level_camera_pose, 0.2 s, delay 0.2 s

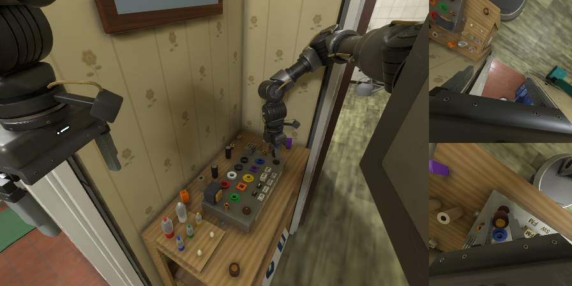R 234 568 710, 14 99 3, 21 0 -98, 32. L -201 218 204, 0 100 0, -28 0 -96, 110. Base. Camera 671, -3 58 82, 100 6 0
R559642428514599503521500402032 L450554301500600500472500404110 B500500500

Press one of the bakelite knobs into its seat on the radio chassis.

R559646426515599503521500402000
